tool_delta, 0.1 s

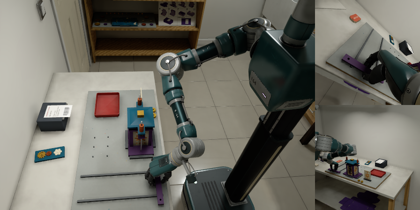R 57 877 442, 0 100 -1, -99 0 -12, 22, tips 15 29 124, 23 66 125, 6 66 125, -10 43 56, -22 42 51. Base. Camera 916, 4 71 70, 100 -6 0

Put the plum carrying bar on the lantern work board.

R500500493500500500503t500498500i500501500m500502500r500499500l500500500
